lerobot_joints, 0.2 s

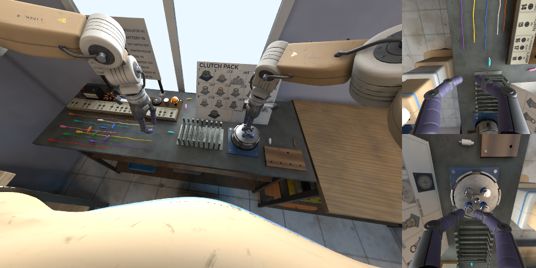R joints 99 -1 -128 60 -60 26 -23, 479 -140 933, 0 0 -100, -100 4 0, 15, tips 0 -16 146, 0 16 147. L joints 109 33 -115 110 -71 10 -15, 373 249 992, 0 0 -100, 100 0 0, 23, tips 0 20 146, 0 -20 147. Torso joints 572. Base. Head 8 57. Camera 88 11 1427, 53 8 -84, 14 -99 0
{"right_j1.pos": 99.0, "right_j2.pos": -0.8, "right_j3.pos": -128.0, "right_j4.pos": 60.0, "right_j5.pos": -59.6, "right_j6.pos": 25.7, "right_j7.pos": -22.7, "right_grip.pos": 12, "right_thumb_x.pos": 0.0, "right_thumb_y.pos": -16.1, "right_thumb_z.pos": 146.1, "right_index_x.pos": 0.0, "right_index_y.pos": 15.9, "right_index_z.pos": 146.6, "left_j1.pos": 109.1, "left_j2.pos": 33.1, "left_j3.pos": -114.8, "left_j4.pos": 109.9, "left_j5.pos": -71.0, "left_j6.pos": 9.6, "left_j7.pos": -14.8, "left_grip.pos": 19, "left_thumb_x.pos": 0.0, "left_thumb_y.pos": 20.0, "left_thumb_z.pos": 146.2, "left_index_x.pos": 0.0, "left_index_y.pos": -20.1, "left_index_z.pos": 146.7, "t1.pos": 571.9, "forward.pos": 0.0, "left.pos": 0.0, "turn_left.pos": 0.0, "pan.pos": 8.1, "tilt.pos": 57.4}

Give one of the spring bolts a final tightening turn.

{"right_j1.pos": 98.7, "right_j2.pos": -0.7, "right_j3.pos": -128.1, "right_j4.pos": 59.9, "right_j5.pos": -59.4, "right_j6.pos": 25.5, "right_j7.pos": -22.7, "right_grip.pos": 12, "right_thumb_x.pos": 0.0, "right_thumb_y.pos": -16.3, "right_thumb_z.pos": 146.2, "right_index_x.pos": 0.0, "right_index_y.pos": 15.6, "right_index_z.pos": 146.8, "left_j1.pos": 109.1, "left_j2.pos": 33.0, "left_j3.pos": -114.8, "left_j4.pos": 109.9, "left_j5.pos": -71.0, "left_j6.pos": 9.6, "left_j7.pos": -14.8, "left_grip.pos": 19, "left_thumb_x.pos": 0.0, "left_thumb_y.pos": 20.1, "left_thumb_z.pos": 146.3, "left_index_x.pos": 0.0, "left_index_y.pos": -20.2, "left_index_z.pos": 146.7, "t1.pos": 571.9, "forward.pos": 0.0, "left.pos": 0.0, "turn_left.pos": 0.0, "pan.pos": 8.1, "tilt.pos": 57.4}
